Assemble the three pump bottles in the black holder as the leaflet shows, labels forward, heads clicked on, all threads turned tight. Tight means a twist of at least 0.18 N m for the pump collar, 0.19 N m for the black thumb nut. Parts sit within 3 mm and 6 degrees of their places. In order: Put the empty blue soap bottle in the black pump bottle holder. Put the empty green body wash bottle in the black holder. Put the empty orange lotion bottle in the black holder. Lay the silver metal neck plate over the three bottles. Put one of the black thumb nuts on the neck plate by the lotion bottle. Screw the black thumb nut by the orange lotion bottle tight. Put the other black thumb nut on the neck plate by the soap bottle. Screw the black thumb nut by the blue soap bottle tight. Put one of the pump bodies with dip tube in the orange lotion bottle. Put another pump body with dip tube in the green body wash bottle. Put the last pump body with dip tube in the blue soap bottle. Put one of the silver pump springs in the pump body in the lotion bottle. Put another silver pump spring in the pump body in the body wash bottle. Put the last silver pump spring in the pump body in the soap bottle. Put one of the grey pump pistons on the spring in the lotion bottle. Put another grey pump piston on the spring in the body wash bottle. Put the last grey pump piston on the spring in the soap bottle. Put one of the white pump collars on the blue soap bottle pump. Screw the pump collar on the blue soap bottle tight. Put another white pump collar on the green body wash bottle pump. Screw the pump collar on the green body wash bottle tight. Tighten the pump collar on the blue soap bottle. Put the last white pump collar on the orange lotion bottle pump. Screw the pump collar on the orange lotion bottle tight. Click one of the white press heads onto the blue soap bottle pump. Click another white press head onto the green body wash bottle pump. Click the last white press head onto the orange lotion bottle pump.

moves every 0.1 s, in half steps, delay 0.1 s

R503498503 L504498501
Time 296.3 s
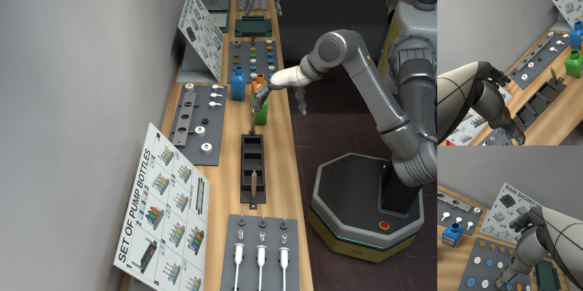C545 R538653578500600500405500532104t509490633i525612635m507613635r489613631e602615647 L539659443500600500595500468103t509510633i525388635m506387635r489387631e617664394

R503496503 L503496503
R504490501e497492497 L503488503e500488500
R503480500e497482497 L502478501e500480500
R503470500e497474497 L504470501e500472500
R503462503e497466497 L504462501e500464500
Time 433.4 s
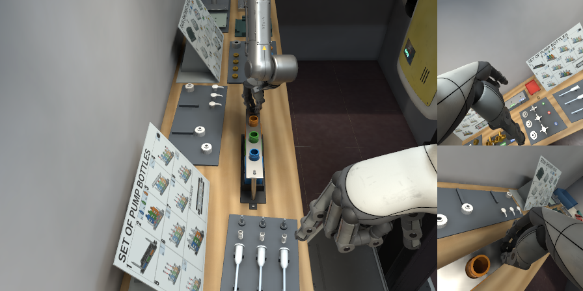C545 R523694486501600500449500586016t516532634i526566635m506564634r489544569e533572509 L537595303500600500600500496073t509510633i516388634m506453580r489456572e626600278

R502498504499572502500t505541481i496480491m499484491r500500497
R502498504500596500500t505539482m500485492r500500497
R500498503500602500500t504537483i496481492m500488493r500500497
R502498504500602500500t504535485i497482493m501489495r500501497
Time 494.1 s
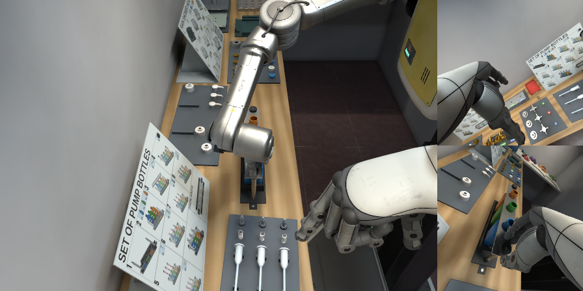C545 R519692416501600499518501598033t515526634i526575635m507575635r489543571e536608464 L537595303500600500600500496073t509510633i516388634m506453580r489456572e626600278

R502498504502400501500
R500498503502400501500
R500500503500400500500
R500502503500402500500
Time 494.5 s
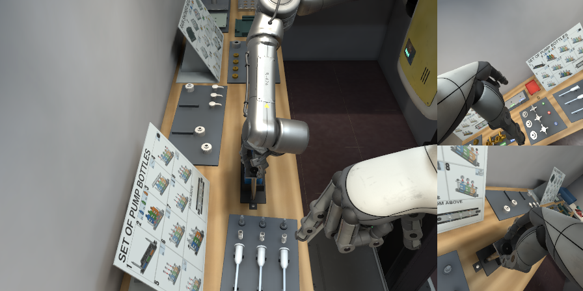C545 R518693416500600500436500577033t515526634i526575635m507575635r489543571e534595468 L537595303500600500600500496073t509510633i516388634m506453580r489456572e626600278

R502502501499400502500
R502500501499402502500
R503498503500432500500
R503498503500472500500
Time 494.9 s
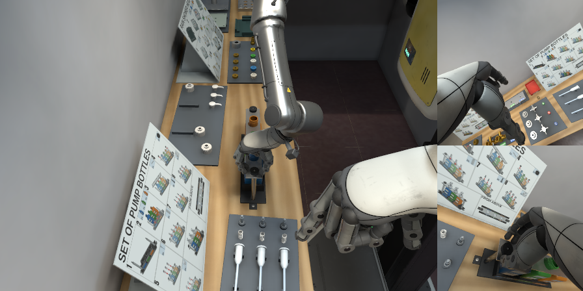C545 R518693416500600500403500524033t515526634i526575635m507575635r489543571e532587473 L537595303500600500600500496073t509510633i516388634m506453580r489456572e626600278

hold
hold
hold
hold
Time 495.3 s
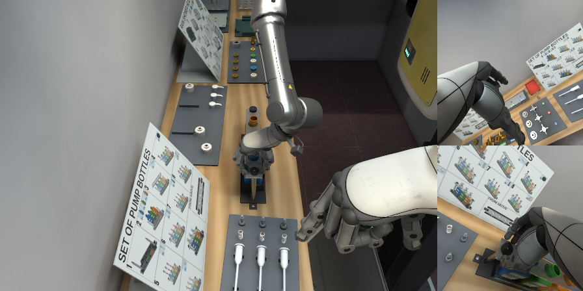C545 R518693416500600500402500518033t515526634i526575635m507575635r489543571e532585475 L537595303500600500600500496073t509510633i516388634m506453580r489456572e626600278

hold
hold
R503498503
hold
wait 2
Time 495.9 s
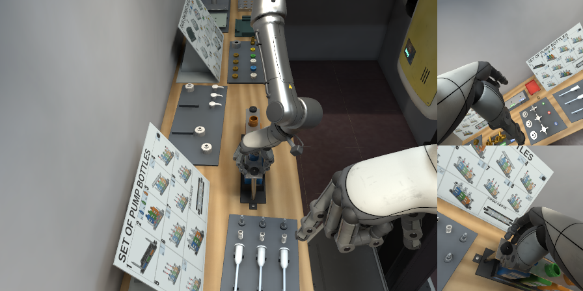C545 R519693416500600500402500518033t515526634i526575635m507575635r489543571e532585475 L537595303500600500600500496073t509510633i516388634m506453580r489456572e626600278

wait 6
Rt500501500
Rt501504500i500496500m500497500
Rm500496500
Rt501504500i500496500
Rt501504500i500496500m500496500
Rt500499500i500496500m500496500
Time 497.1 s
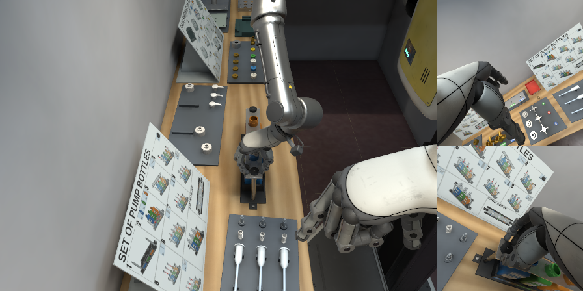C545 R519693416500600500402500518025t515529634i526571635m506571635r489543571e532585475 L537595303500600500600500496073t509510633i516388634m506453580r489456572e626600278

Ri500496500m500496500
Rt500504499i499500500m500501500
Rt501512498i499497499m500498499r500501497
Rt502518496i499494498m500495498r500500497
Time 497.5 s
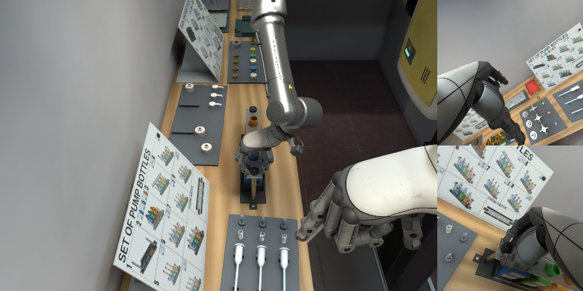C545 R519693416500600500402500518022t515530634i525568635m506568635r489543571e532585475 L537595303500600500600500496073t509510633i516388634m506453580r489456572e626600278

R502498501500502500500t502518495m500493498r500500497
R500498503500536500500t501517495i499492498m500494498r500500497
R499498504499578502500t501517495r500500497
R500498503500600500500t501517495r500500497
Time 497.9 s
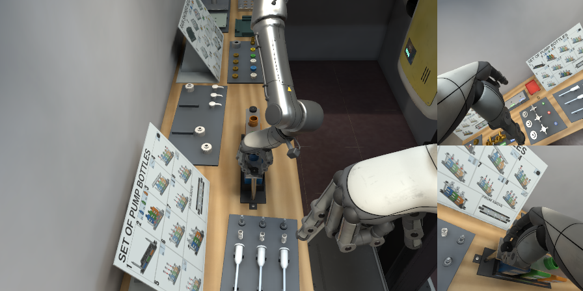C545 R519693416500600500407500537018t516532634i525567635m507566634r489544567e532587473 L538594304500600500600500496073t509510633i516388634m506453580r489456572e626600278

R500500503500604500500t501518495r500501497
R502500504500604500500t501517495r500501497
R502498504500604500500t501517495i499494498r500501497
R502498504500606500500t501516495m500496498r500501497
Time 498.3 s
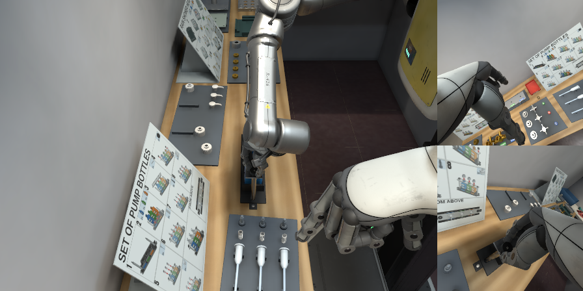C545 R519693416500600499459501591018t516532634i525566635m507566634r489544563e534598467 L537595303500600500600500496073t509510633i516388634m506453580r489456572e626600278

R503498503502606501500t501516495
R503500503500604500500t501516495r500501499
R503500503500604500500t501516495r500501499
R503498505500606500500t501516495m499494498
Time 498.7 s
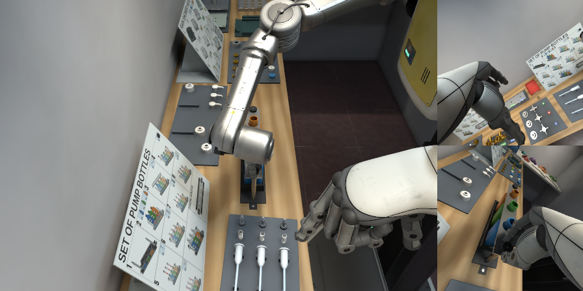C545 R519694416500600500536500593018t516533634i525567635m507567634r489546561e537610464 L537595303500600500600500496073t509510633i516388634m506453580r489456572e626600278

R505498504500606500500t501516495i499492497
R503498503500604500500t501517495
R503498503499604502500t501517495i499493498m500495498
R503498503497606500500t501517495
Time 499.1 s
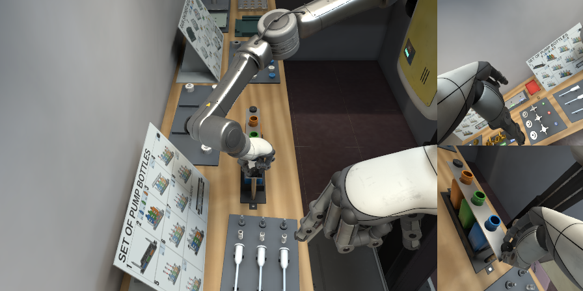C545 R519694416500600501592500540018t516533634i526567635m506566634r489546560e537618469 L537595303500600500600500496073t509510633i516388634m506453580r489456572e626600278

R503498503498606499500t501516495
R503498503498606499500t501516495
R504498501497604500500t501516495e513544605
R503498503497604500500t501516495
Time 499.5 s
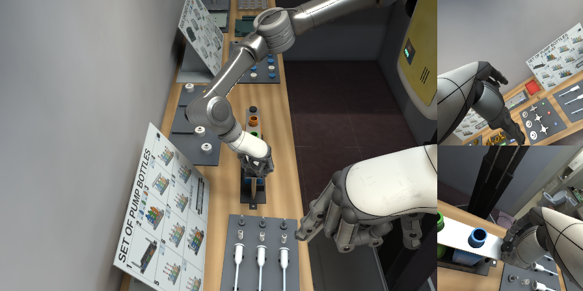C545 R519694416499600501589501454018t516533634i526567635m506566634r489546560e538628494 L537595303500600500600500496073t509510633i516388634m506453580r489456572e626600278

R503498503497606500500t501517495
R502500501497606500500t501517495
R502498501497606500500t501517495
R502498501497602500500t501516495
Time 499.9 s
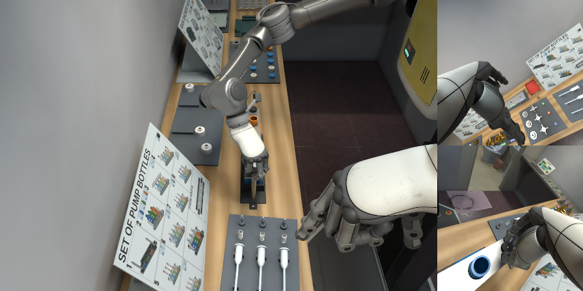C545 R519694416500600502529502404018t516533634i526567635m506566634r489546560e542631515 L538594304500600500600500496073t509510633i516388634m506453580r489456572e626600278

R504500501497598500500t501516495i498492497e513492553
R503498500496570502500t501516495e515510531
R500496500496532502500t501516495
R502498501t501517495i499493498
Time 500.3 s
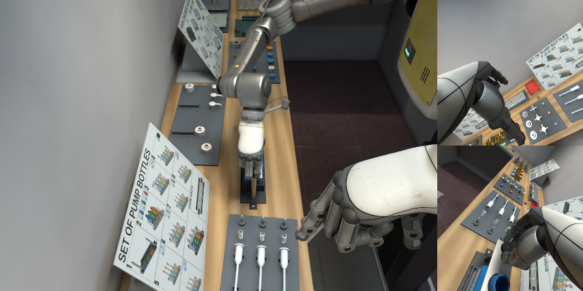C545 R519694416500600500479500402018t516532634i525567635m506566634r489546560e544630523 L538595303500600500600500496073t509510633i516388634m506453580r489456572e626600278

Rt501517495
Rt501517495
Rt501517495
Rt501517495
Rt501517495i499492498
Rt501517495
Rt501517495
Rt501517495
Rt501517495
Rt501517495
Rt501517495
Rt501517495
Rt501517495
Rt500511497i499495498m500497499
R503498500500496500500t500503500i500499500m500499500
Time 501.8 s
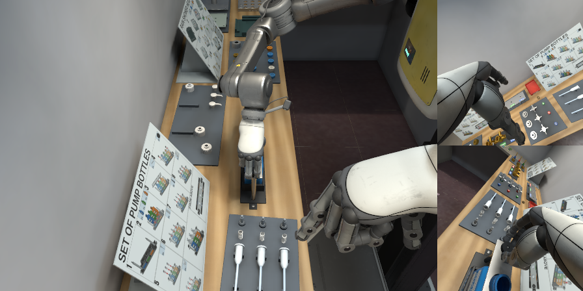C545 R519694416500600500479500402018t516533634i526567635m506566634r489546560e544630523 L537595303500600500600500496073t509510633i516388634m506453580r489456572e626600278

R503498500500492500500t500499500i500501500m500501500
R502498501500488500500
R502496501500476500500t500500499i500501500m500501500
R503496503500444500500i500501500m500502500
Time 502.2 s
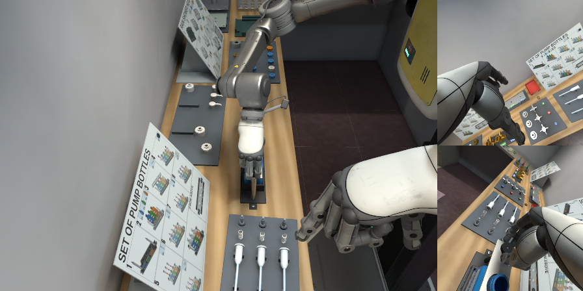C545 R519693416500600500490500401021t515530634i526568635m506567634r489546560e544631522 L537595303500600500600500496073t509510633i516388634m506453580r489456572e626600278

R503494503500416500500t500497500i500504500m500504500
R503494500498404499500t499495500i500507500m500507500r500498504
R503494500498402499500m500506501r500497507
R504496501500400500500t500498500r500498508
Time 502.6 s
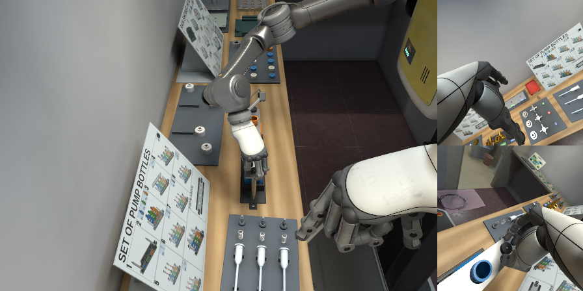C545 R519693416500600499555499416032t515526634i526574635m506574635r489544564e541632509 L537595303500600500600500496073t509510633i516388634m506453580r489456572e626600278

R504498501502400501500i500501500r500499506
R504498501503400500500r500500504
R505500504503400500500r500500503
R505502504502400501500
